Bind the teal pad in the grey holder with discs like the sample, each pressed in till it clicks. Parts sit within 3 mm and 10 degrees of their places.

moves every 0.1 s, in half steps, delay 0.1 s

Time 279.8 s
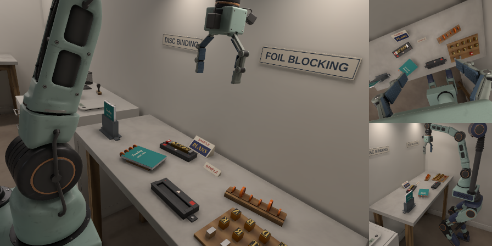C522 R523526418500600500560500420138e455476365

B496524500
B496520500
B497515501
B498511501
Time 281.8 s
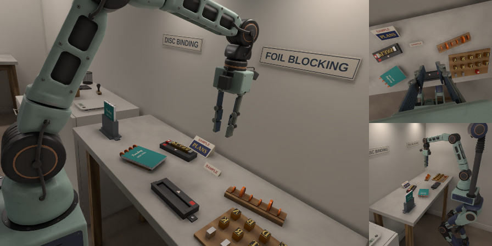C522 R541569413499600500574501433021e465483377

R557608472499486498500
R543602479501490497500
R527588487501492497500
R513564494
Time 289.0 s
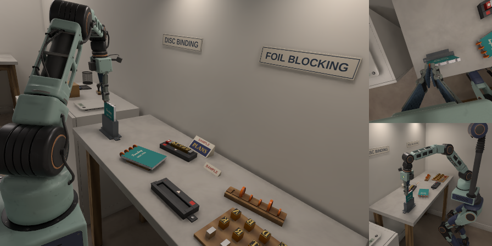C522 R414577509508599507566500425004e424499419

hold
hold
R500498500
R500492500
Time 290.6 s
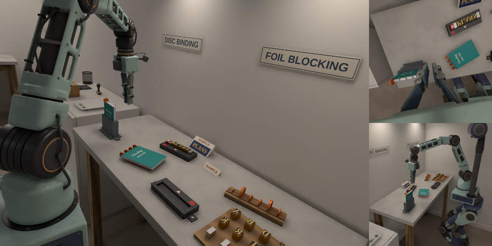C522 R456571479505600505570500429013e437481392

R606518421498496501500
R608518420496496502500
R604518422496496502500
R606518421497496499500
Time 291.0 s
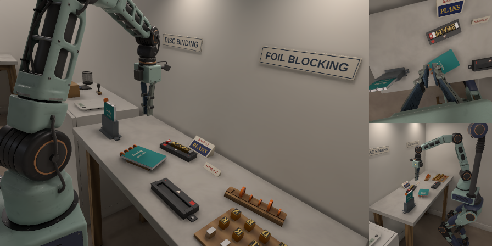C522 R479575462504600504573500431013e442478383

R608518420497494499500
R606518421498494501500
R606518421498496501500
R608518420496496502500
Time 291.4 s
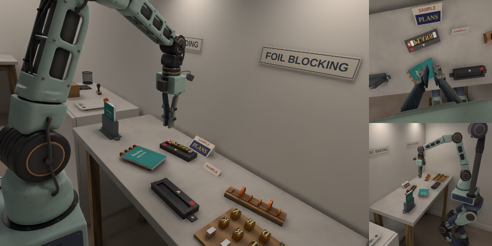C522 R500579447503600504575500434013e447478379

R607518422
R607520422497496499500e536512505
R606518421497494499500
R606518421498494501500
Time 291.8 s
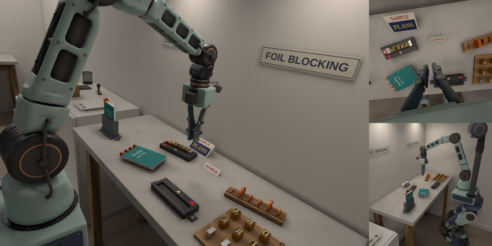C522 R523583430502600502577500436013e456481380

R606518421498496501500
R606518421497496499500
R606520421497496499500
R608522420497496499500
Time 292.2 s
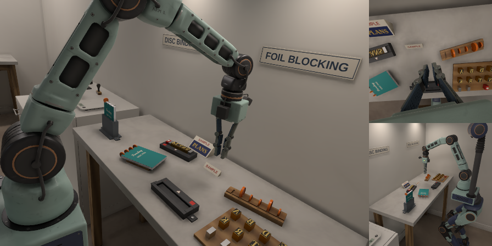C522 R546587413500600501579500439013e470487380

R601526425500496500500
R587544437
R562560454499498498500
R533556477
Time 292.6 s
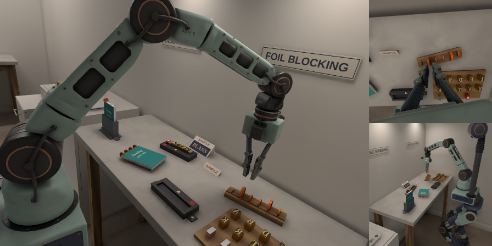C522 R566598398499600500581501441013e485497378

R513540494
R500520500
hold
hold
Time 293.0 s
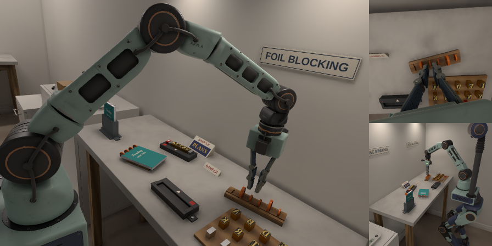C522 R567601398500600500581500441013e487499378

hold
R498518501
R498534501
R498542501
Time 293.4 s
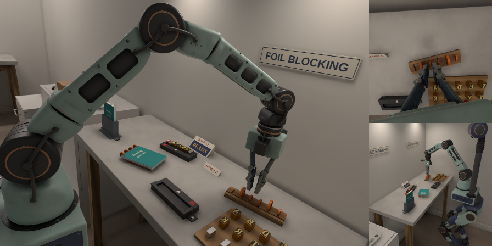C522 R566606398500600500581500441013e488499378

R500534500
R500526500
R500514500500500500487
hold
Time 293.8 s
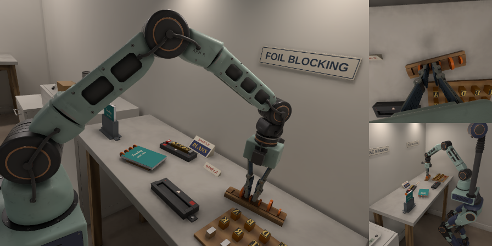C522 R566611398500600500581500441012e490501379

hold
hold
hold
R500494500
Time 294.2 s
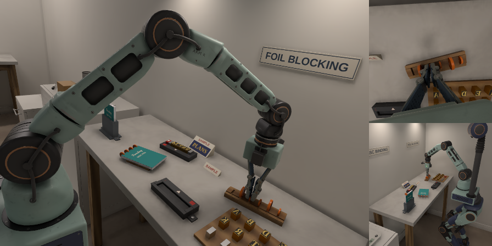C522 R566611398500600500581500441004e490501379

R500484500
R500468500
R498452501
R490432507
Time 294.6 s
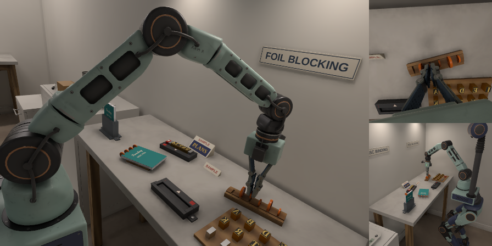C522 R566604398500600500581500441004e488499378

R478422518500502500500
R446432540
R417448562500504500500
R402466573500504500500
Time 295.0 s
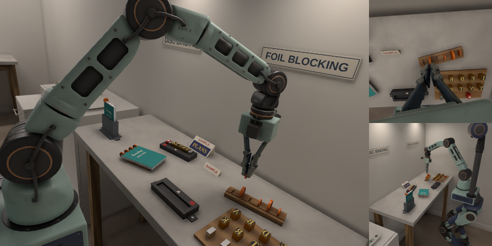C522 R555590406501600500580499440004e476490378

R399476575502504499500
R397482576503504501500
R395480577503504501500
R395480577503506501500
